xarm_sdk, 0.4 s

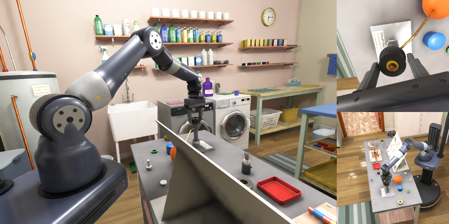R 647 -184 968, 0 0 -100, -80 60 0, 61. Base. Camera -183 -409 1216, 88 41 -23, 41 -91 -7
arm.set_servo_cartesian([646.6, -184.0, 968.0, -179.8, 0.1, -127.0])
arm.set_gripper_position(471)
base.move(0.0, 0.0, 0.0)

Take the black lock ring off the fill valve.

arm.set_servo_cartesian([646.7, -184.1, 968.3, -179.8, 0.0, -179.1])
